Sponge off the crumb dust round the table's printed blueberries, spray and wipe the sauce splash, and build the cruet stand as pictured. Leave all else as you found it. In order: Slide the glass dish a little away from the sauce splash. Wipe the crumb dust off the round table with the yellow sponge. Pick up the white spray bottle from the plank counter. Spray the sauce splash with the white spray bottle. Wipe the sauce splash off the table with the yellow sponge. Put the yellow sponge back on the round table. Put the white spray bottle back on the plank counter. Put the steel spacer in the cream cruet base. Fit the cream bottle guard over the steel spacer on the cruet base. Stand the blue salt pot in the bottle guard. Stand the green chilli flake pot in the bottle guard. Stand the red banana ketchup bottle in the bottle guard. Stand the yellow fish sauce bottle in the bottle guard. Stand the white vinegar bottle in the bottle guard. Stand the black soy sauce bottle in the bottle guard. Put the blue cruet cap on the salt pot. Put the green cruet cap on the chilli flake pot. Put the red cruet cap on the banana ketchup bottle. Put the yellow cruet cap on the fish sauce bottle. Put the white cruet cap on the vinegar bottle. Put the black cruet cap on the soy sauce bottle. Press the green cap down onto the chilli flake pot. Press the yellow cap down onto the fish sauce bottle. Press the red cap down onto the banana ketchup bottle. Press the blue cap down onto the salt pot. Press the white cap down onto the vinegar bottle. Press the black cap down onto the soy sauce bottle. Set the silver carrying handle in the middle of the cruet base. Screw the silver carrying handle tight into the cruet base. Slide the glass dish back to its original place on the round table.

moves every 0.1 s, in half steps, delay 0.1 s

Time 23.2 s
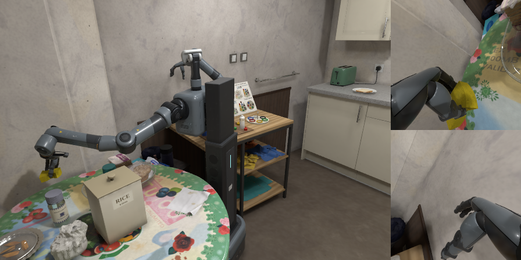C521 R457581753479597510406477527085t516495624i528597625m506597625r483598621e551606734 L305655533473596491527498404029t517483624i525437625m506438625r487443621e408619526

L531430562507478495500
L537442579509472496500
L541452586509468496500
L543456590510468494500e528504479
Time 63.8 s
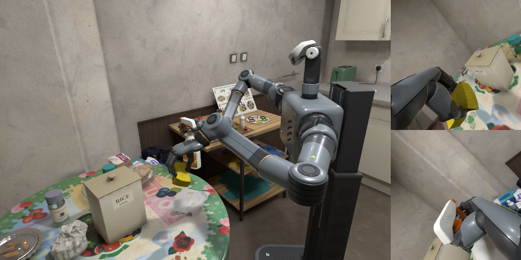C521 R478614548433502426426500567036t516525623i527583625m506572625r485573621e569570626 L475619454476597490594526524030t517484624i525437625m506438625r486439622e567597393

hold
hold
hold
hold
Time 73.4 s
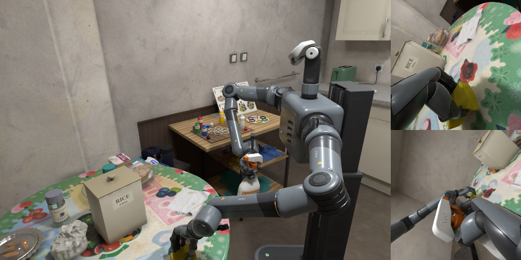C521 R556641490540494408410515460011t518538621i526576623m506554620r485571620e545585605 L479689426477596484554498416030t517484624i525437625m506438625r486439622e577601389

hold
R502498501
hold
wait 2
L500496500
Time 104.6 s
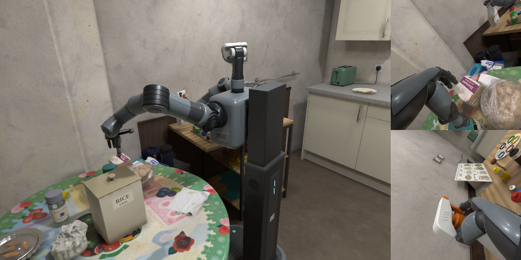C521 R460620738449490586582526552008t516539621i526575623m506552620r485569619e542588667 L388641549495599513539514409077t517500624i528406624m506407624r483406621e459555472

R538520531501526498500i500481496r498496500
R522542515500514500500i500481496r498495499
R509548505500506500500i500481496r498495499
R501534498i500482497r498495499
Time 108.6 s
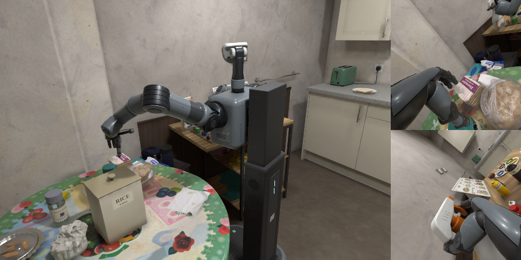C521 R469636744453499588588497547084t518497623i529607623m506590625r483597621e540597665 L388641549495599513539514409077t517500624i528406624m506407624r483406621e459555472

R505500503504496486500i500502499r499507500
Ri500496501r500502500
Rr500497500
R499500497
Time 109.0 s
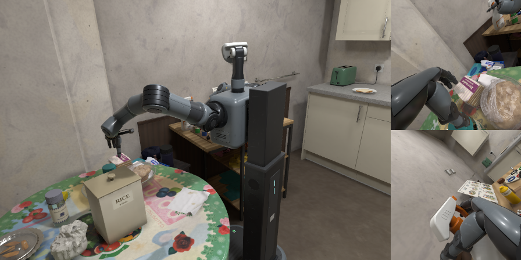C521 R469636744451500587587491549094t517492623i529605624m506601625r482603621e541596666 L388641549495599513539514409077t517500624i528406624m506406624r483406621e459555472

R500500496
R500500496
R503498495i500504499
R504498493
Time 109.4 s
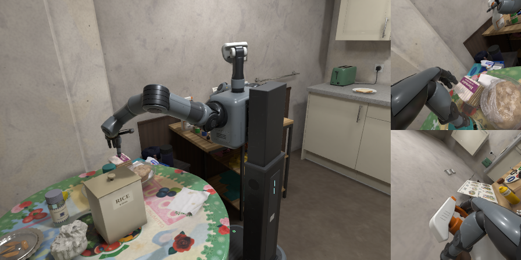C521 R470636743451500587587491549094t517492623i529604624m506601625r483601621e541596666 L388641549495599513539514409077t517500624i528406624m506407624r483406621e459555472

R509498484i500504499
R518498473i500501500
R523498467i500498501
R524498466i500497501
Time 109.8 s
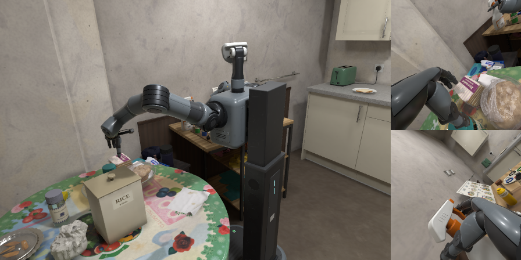C521 R473636738451500587587491549095t517492623i529607623m506601625r483601621e545593668 L388641549495599513539514409077t517500624i528406624m506407624r483406621e459555472

R523494465500500504500i500496501
R523490465497500505500i500496501
R522482466495500509500i500498500
R520476465494500510500
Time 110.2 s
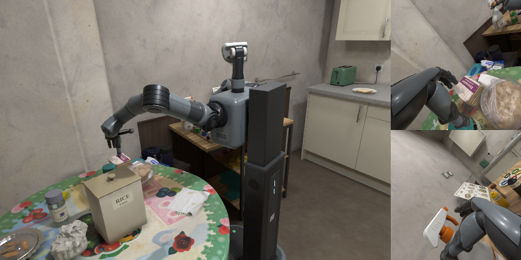C521 R478634730451500587587495549091t517492623i528598626m506601625r483601621e550589671 L388641549495599513539514409077t517500624i528406624m506407624r483406621e459555472

R513480477497500510500
R505490491
hold
hold
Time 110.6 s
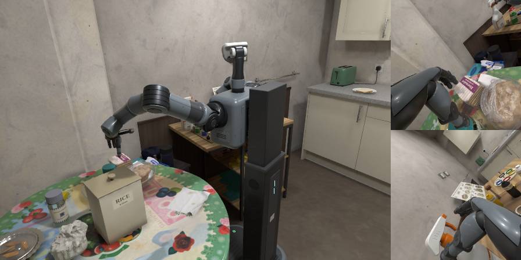C521 R479631727451500587587500549090t517492623i528596626m506601625r483601621e553587671 L388641549495599513539514409077t517500624i528406624m506407624r483406621e459555472

hold
hold
R503502499
R502504501
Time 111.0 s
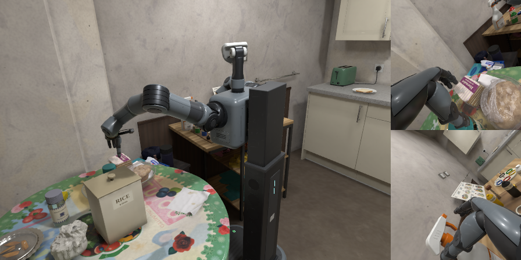C521 R479631727451499587587500549090t517492623i528596626m506601625r483601621e553587671 L388641549495599513539514409077t517500624i528406624m506407624r483406621e459555472

hold
hold
R500500500
hold
R495504493496500502500t500497499i501508498m500504500r500504500 L507502508500504500500
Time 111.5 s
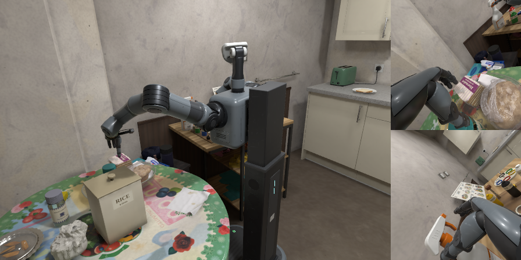C521 R479631728451500587587500549090t517492623i528597626m506601625r483601621e553587671 L388641549495599513539514409077t517500624i528406624m506407624r483406621e459555472

R478516471489500512500t500495499i501510497m500506500r499506500 L523506532500514496500
R462526450483502522500 L541510556498526492500
R453532441478504526500 L550510570497534494500
R453534438475504527500e467518485 L552504581496536495500
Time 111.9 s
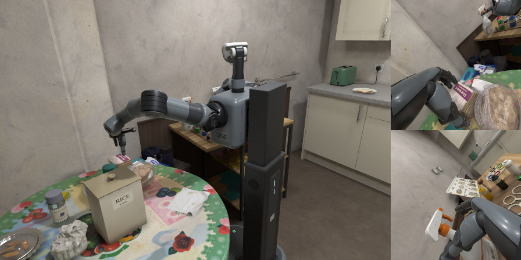C521 R473636719452503588587517547096t517487622i529606623m506607625r482607621e548591670 L396643559501599512524512404077t517500624i528406624m506407624r483406621e455562471

R455534437474504529500 L552492590495534501500
R457532438474504529500 L544478595494532510500
R463532444473506526500 L535462596494526518500
R465530445473506526500 L527448594497518521500
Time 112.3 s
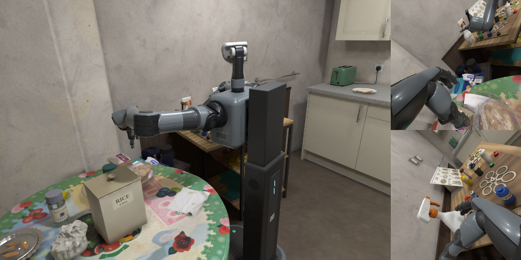C521 R464644705453510588582543538096t517487622i529606623m506607625r482607621e542595667 L405639579497600507500507400077t517500624i528407624m506407624r483406621e446582473

R468526447474508524500 L519436587501508526500
R472524445473508523500 L512426579506498529500
R472522445473510523500 L507416571512490528500
R476520449473512523500 L503414559517486523500
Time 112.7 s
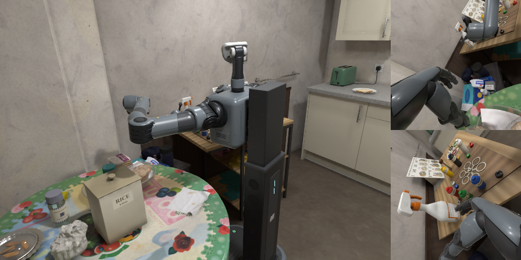C521 R456650692457521588573566520096t517487622i529606623m506607625r482607621e538600664 L407621599476596512499512401077t517500624i528407624m506407624r483406621e439588482

R477518452473512523500 L496414546519480520500
R477516452471512522500 L489416531521474516500
R479516453471512522500 L485422514523472513500
R479514456472514521500 L480432498522472510500
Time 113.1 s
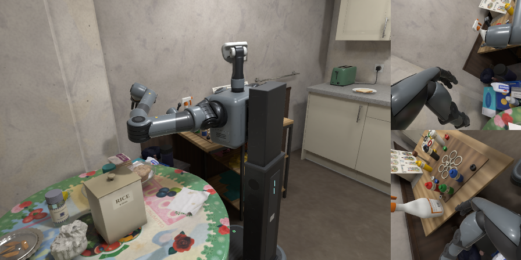C521 R452654682461532586561579498096t517487622i529606623m506607625r482607621e536603662 L404603605462591520516527405077t517500624i528407624m506407624r483406621e437588485

R480510458472514521500 L474444485522470506500
R481508461474516522500 L470458471521468503500
R483506462475516520500 L470478455515468497500
R485504466474516517500 L474496446511470493500e532464456
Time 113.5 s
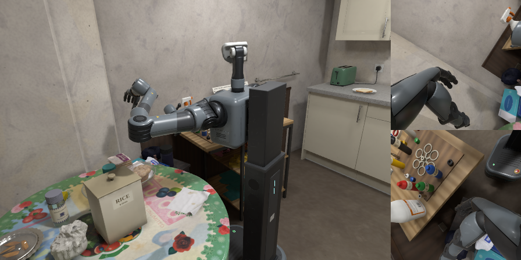C521 R448656674465544583547585475096t517487622i529606623m506607625r482607621e534606660 L398596597457588522537539416077t517500624i528407624m506407624r483406621e440585480

R489502475480512514500 L482508451507478492500
R491500483487508511500e502500501 L490516457502484492500
R493500489489506507500 L492520461501488491500
R494500490489508507500 L491520463500488493500e536452474
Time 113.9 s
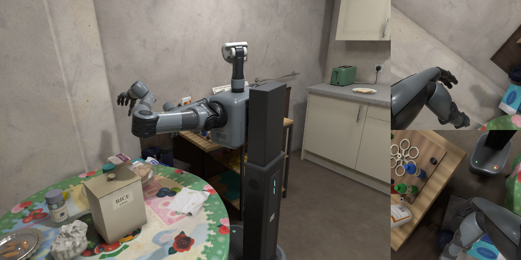C521 R446657670467549580539585464096t517487622i529606623m506607625r482607621e534607659 L395599589460589520548539422077t517500624i528407624m506407624r483406621e448576472

R494500487486508508500 L492522461501486491500e526480478
R491498483485510510500 L491528451502484489500e512544475
R489498482484512512500 L484532435501480487500
R489500480480514514500 L479536425501476487500
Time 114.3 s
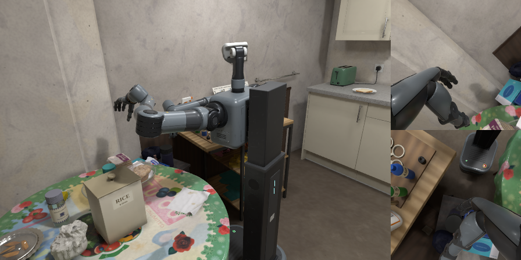C521 R445657667469556577530583452096t517487622i529606623m506607625r482607621e534608659 L393604578464592516560536429077t517500624i528407624m506407624r483406621e452582467

R488496481475518516500 L477542415500472484500
R490494485479516513500 L483538426501474487500
R495496493 L492520458500486493500
R499500497497502501500 L500506488499496497500
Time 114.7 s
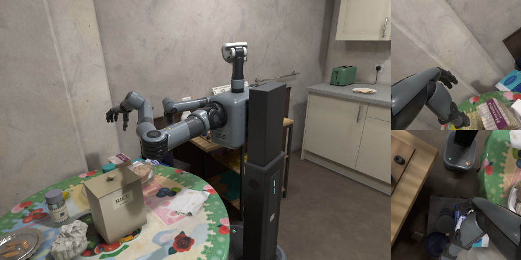C521 R442656663471563572517577439096t517487622i529606623m506607625r482607621e535610659 L390611563470595512574531440077t517500624i528407624m506407624r483406621e456596462

hold
hold
hold
L500500500
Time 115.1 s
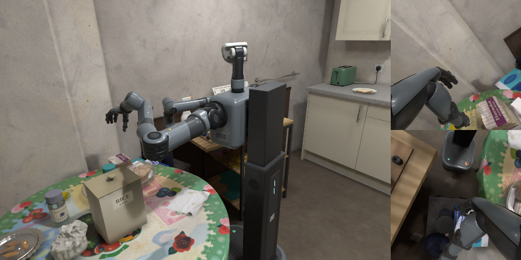C521 R442657663472564572518577438096t517487622i529606623m506607625r482607621e535610659 L390611563471595511574530440077t517500624i528407624m506407624r483406621e456596462

L499500502
L498500503
hold
hold
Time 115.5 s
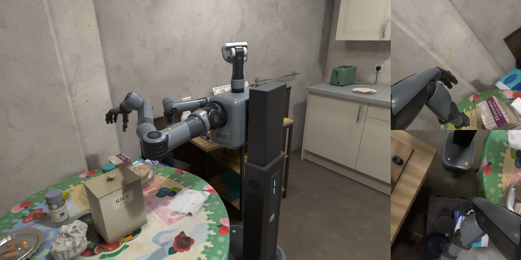C521 R442657663472564572518577439096t517487622i529606623m506607625r482607621e535610659 L390612564471595511574530440077t517500624i528407624m506407624r483406621e456596462

hold
R496496495489510507500 L491520460500486493500e517518487
R490492490478518515500 L482540420502474485500e534540478
R487488486474522517500 L476550401504468481500
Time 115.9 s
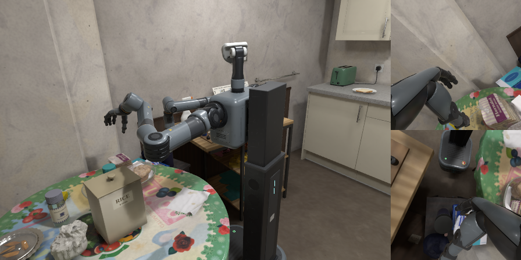C521 R441656662473569567507571430096t517487622i529606623m506607625r482607621e535611659 L387617553476597509583525450077t517500624i528407624m506407624r483406621e459600460

R487486486475522516500 L475548403502468480500
R490488490473522515500 L475546407501470482500
R489488496473524515500 L479542416500472484500
R491488499471524514500 L483534433501476487500
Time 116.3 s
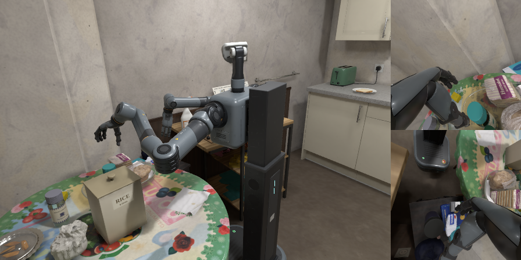C521 R439653660475578558489557419096t517487622i529606623m506607625r482607621e537613659 L383626536486599507593515468077t517500624i528407624m506407624r483406621e467608456

R491486499471522514500 L489522452501484491500
R493486500474522513500 L493512475500492496500
R494486503474524513500 L500504493
R495486509472524512500
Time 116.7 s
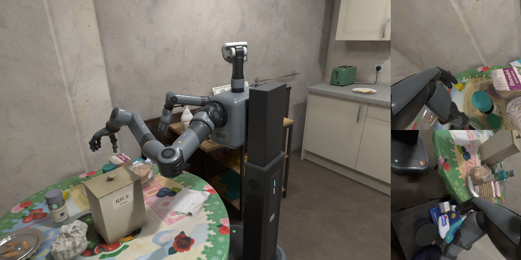C521 R437651659477586545470538413096t517487622i529606623m506607625r482607621e540615660 L382629529490599507596511475077t517500624i528407624m506407624r483406621e469610455

R496484511472524512500
R497486512472524512500
R499486513472522512500
R502488520473524510500
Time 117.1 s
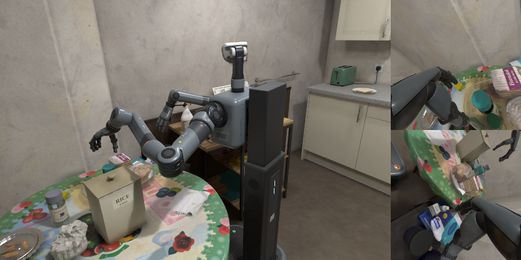C521 R437647662475593529450513414096t517487622i529606623m506607625r482607621e543618660 L382629529490599507596511475077t517500624i528407624m506407624r483406621e469610455

R505490524473524510500
R507492527472524509500
R511494529472524509500
R514500531473524507500
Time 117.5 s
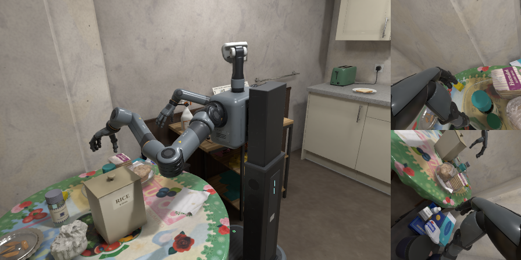C521 R438646666473595515437495423096t517487622i529606623m506607625r482607621e548621661 L382629529490599507596511475077t517500624i528407624m506407624r483406621e469610455

R519508534474524506500
R531520539473526503500
R540532542472526500500
R543536541472526500500
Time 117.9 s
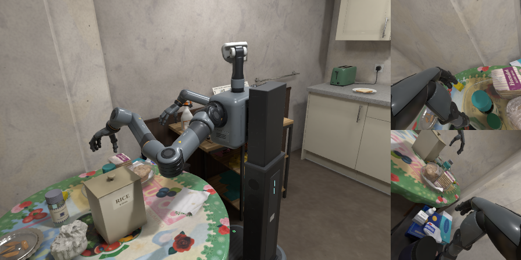C521 R445651675473596499423477441096t517487622i529606623m506607625r482607621e555626661 L382629529490599507596511475077t517500624i528407624m506407624r483406621e469610455

R540536542474526501500
R538534538477524500500
R533528531479518500500
R518516517488510500500
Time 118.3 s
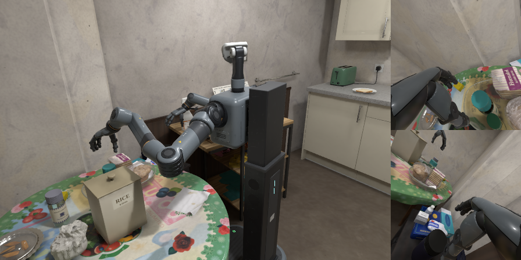C521 R452657682471595488415469457096t517487622i529606623m506607625r482607621e563631660 L382629529490599507596511475077t517500624i528407624m506407624r483406621e469610455

hold
hold
R501500498501500498500
hold
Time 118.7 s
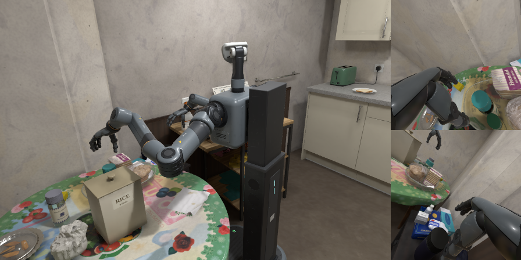C521 R453658682471595487414469459096t517487622i529606623m506607625r482607621e564632660 L382629529490599507596511475077t517500624i528407624m506407624r483406621e469610455

hold
R500498500 L500498500e499490497
R500490500e502488504 L500490500e499484497
R500476500e502472504 L500478500e500474500
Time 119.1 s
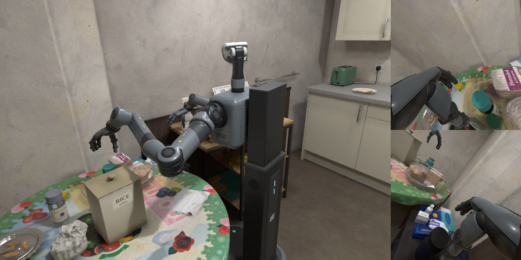C521 R453657682472595487414469459096t517487622i529606623m506607625r482607621e564631660 L382628529490599506596511475077t517500624i528407624m506407624r483406621e469609455

R500460500e501460503 L500460500e500462500
R500450500e499456502 L501450498e497456501
R500448500e499456502 L501448498e497456501
R500454500e500458500 L500454500e497458501
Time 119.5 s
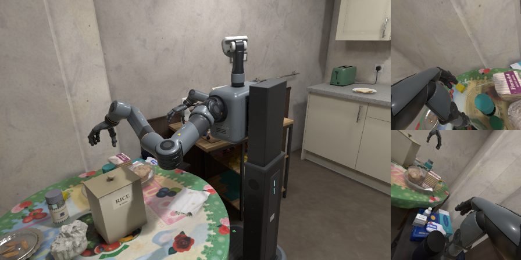C521 R453646682472595487414469459096t517487622i529606623m506607625r482607621e564622661 L382617529490599507596511475077t517500624i528407624m506407624r483406621e469600455

R500460500e500460500 L500460500e499460502
R500462500e500460500 L500462500e500460500
R500462500e500460500 L500460500e500460500
R500462500e500460500 L500462500e500460500
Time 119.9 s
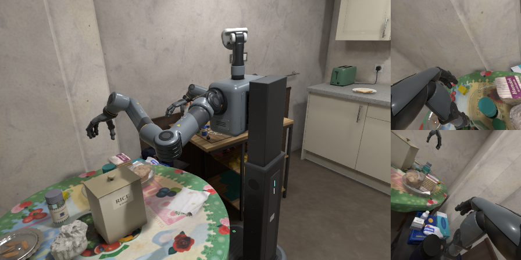C521 R453637683472595487414469459096t517487622i529606623m506607625r482607621e564613661 L382608529490599507596511475077t517500624i528407624m506407624r483406621e469591455

R500470500e499464497 L500470500e503462499
R500484500e499476497 L500484500e503476499
hold
hold
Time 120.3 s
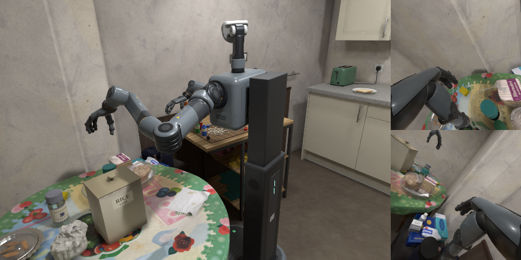C521 R453634682472595487414469459096t517487622i529606623m506607625r482607621e564608660 L382606529490599507596511475077t517500624i528407624m506407624r483406621e469586455

hold
hold
hold
B497500496
B491500486
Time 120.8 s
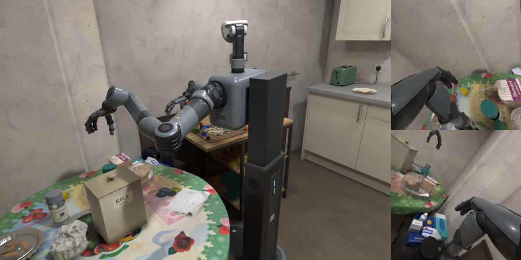C521 R453634682472595487414469459096t517487622i529606623m506607625r482607621e564608660 L382605529490599507596511475077t517500624i528407624m506407624r483406621e469586455

B483500473
R507496500 L507496500 B475501461
R510496499 B468502450
L507496500 B462502442
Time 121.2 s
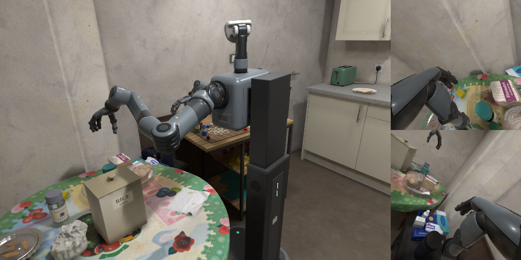C521 R475634686471595490410469468096t517487622i529606623m506607625r482607621e584608651 L388606541491599508593511465077t517500624i528407624m506407624r483406621e467586458

R505498499 B457503436
L500500500 B453503431
B449504425
B448504423
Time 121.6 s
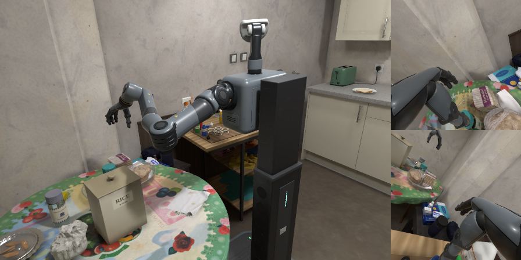C521 R520634684469595496406469488096t517487622i529606623m506607625r482607621e618608628 L404606561493599509584511446077t517500624i528407624m506407624r483406621e463586463

R501498498 B447504421
B448504423
R497500501500502500500 B449504426
B452503430
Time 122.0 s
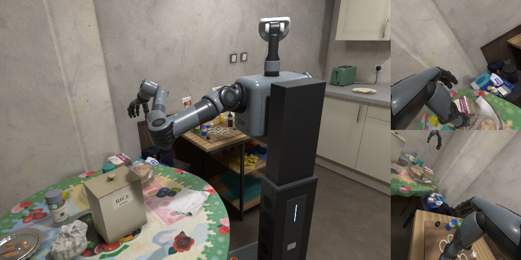C521 R569634672469595504406469511096t517487622i529606623m506607625r482607621e651608594 L427605579495599511568511428077t517500624i528407624m506407624r483406621e462586470

R498498499500500500500 B457503437
B461502444
L497502501 B468502452
R496502502 B475501463
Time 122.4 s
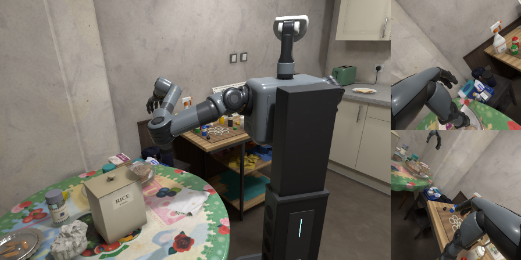C521 R599634656470595509409468525096t517487622i529606623m506607625r482607621e669608564 L445605587497599511556511418077t517500624i528407624m506407624r483406621e461586475

L496502502 B482501473
R494502503 L496502502 B489501485
R494502503 L496502500 B497501494
L497502501 B505501495
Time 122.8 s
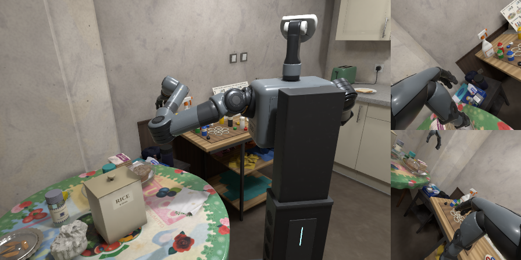C521 R611634648470595511411468532096t517487622i529606623m506607625r482607621e674608554 L452605589497599512550511414077t517500624i528407624m506407624r483406621e461586476

B512501490
B518500481
R504502505 B524500472
L504500505 B530499466
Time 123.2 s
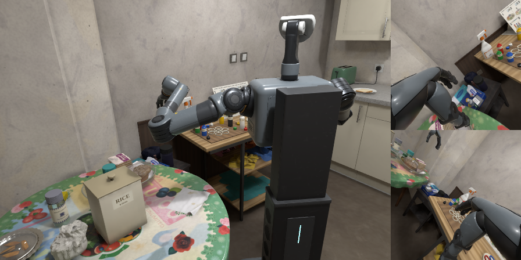C521 R615634654471595512412469535096t517487622i529606623m506607625r482607621e676608558 L455606601498599512548511413077t517500624i528407624m506407624r483406621e461586487

L504500505 B536499462
B541499458
R501502503 B547498455
B552497449
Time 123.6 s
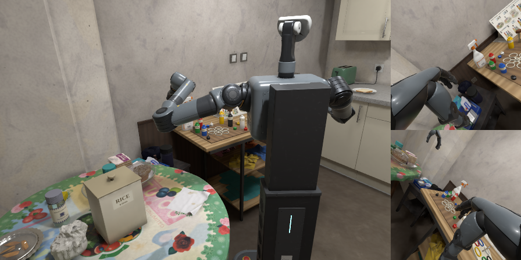C521 R631634665472595515415469543096t517487622i529606623m506607625r482607621e683608565 L467605627499599512539511409077t517500624i528407624m506407624r483406621e462586518

R503502502 B557497445
B561496443
L505498503 B564496441
R503502499 B567495437
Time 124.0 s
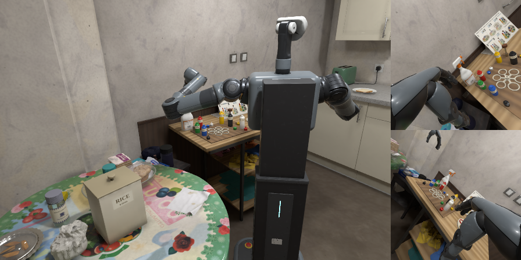C521 R665634683475595519424469557096t517487622i529606623m506607625r482607621e696608574 L496606675501599512522511403077t517500624i528407624m506407624r483406621e470586564

B570495437
B572495436
B573495437
B573495436
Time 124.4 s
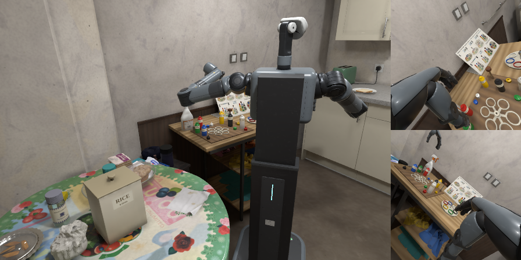C521 R698634693479595523435469569096t517487622i529606623m506607625r482607621e713608581 L531606715503599511505511401077t517500624i528407624m506407624r483406621e490586616

B573494436
B573494436
B572495438
B571495442
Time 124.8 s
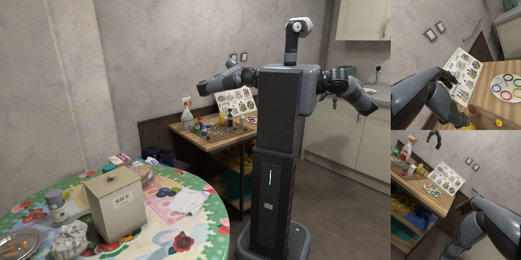C521 R745634698485595527452469582096t517487622i529606623m506607625r482607621e732608585 L586606757506599510483511402077t517500624i528407624m506407624r483406621e519586664

B570495441
B567495442
B563496447
B559496451
